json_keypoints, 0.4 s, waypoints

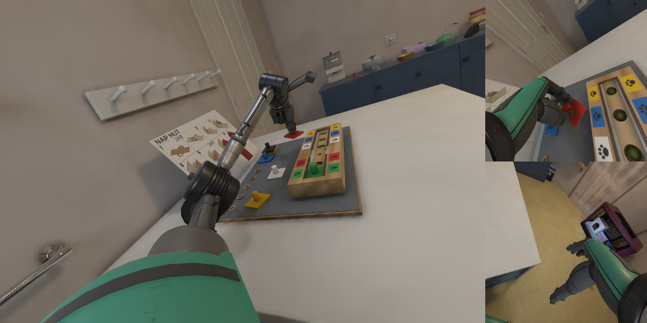R 475 -43 259, 0 0 -100, 100 0 0, 96, tips 15 -12 123, 21 106 124, 4 106 125, -13 107 122, -28 104 102. L 567 736 105, 9 18 -98, -43 -88 -20, 10, tips 14 -32 125, 24 -56 126, 7 -58 125, -10 -40 61, -21 -40 55. Base. Head 72 11. Camera 217 89 291, 20 93 -30, 87 -31 -38
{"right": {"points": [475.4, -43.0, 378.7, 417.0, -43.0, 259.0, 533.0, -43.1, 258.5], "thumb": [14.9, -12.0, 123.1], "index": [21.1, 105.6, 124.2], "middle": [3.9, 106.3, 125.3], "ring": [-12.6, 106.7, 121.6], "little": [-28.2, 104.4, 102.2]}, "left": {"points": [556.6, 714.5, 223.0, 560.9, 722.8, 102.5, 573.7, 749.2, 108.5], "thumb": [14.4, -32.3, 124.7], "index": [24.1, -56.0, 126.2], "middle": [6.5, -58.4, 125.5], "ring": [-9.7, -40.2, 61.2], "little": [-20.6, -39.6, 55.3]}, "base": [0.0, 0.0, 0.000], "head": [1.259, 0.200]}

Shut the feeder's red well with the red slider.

{"right": {"points": [475.2, -43.3, 378.8, 416.9, -43.2, 258.9, 532.9, -43.3, 258.6]}, "left": {"points": [537.7, 670.2, 221.8, 552.7, 682.5, 102.9, 565.8, 696.8, 107.8], "thumb": [17.4, -48.3, 119.7], "index": [22.2, -46.8, 123.1], "middle": [5.5, -51.6, 122.4], "ring": [-9.7, -41.2, 56.8], "little": [-20.6, -39.6, 53.3]}, "base": [0.1, 0.0, 0.000]}
